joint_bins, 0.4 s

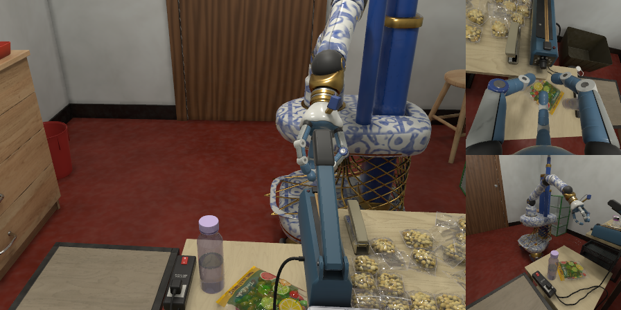R joints -99 42 -23 73 -148 -20 -96, 140 743 356, 12 75 -65, 94 -30 -17, 31, tips 0 -24 147, 20 12 147, -20 12 147. Torso joints 269. Camera 215 1537 813, 10 -88 -47, -99 -10 -2

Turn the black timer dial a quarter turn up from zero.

99 158 88 115 108 143 141 56 128 128 128 128 128 128 128 128 128 128
